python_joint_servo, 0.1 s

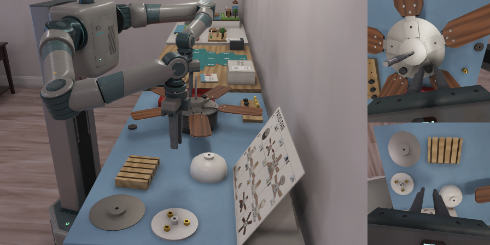R joints 68 55 -59 98 -101 104 -144, 604 -400 197, 0 0 -100, -3 100 0, 28. L joints 93 39 -107 132 -99 77 31, 440 151 139, 0 -1 -100, -89 -45 0, 33. Torso joints 714. Base. Camera 994 -1384 771, -31 85 -43, 94 34 -1
right.servo_j([1.180, 0.968, -1.026, 1.716, -1.762, 1.814, -2.512])
right.gripper.move(0.028)
left.servo_j([1.622, 0.672, -1.866, 2.301, -1.725, 1.343, 0.539])
left.gripper.move(0.033)
torso.move(0.714)
base.move(0.000, 0.000, 0.000)

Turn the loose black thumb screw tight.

right.servo_j([1.176, 0.968, -1.027, 1.716, -1.765, 1.809, -2.513])
left.servo_j([1.590, 0.677, -1.836, 2.300, -1.738, 1.370, 1.194])
torso.move(0.717)
